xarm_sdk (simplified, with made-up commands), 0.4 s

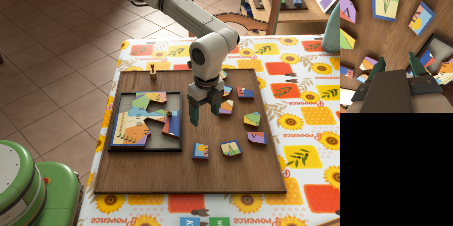R 783 -35 61, -1 0 -100, -82 -58 1, 67. Base. Camera 730 -780 759, -5 74 -68, 100 3 -4
arm.set_servo_cartesian([782.7, -34.9, 61.2, 179.5, 0.2, -54.6])
arm.set_gripper_position(606)
base.move(0.0, 0.0, 0.0)

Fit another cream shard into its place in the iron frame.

arm.set_servo_cartesian([877.3, -62.2, 60.9, 180.1, 0.0, -75.9])
base.move(0.1, 0.0, 0.0)
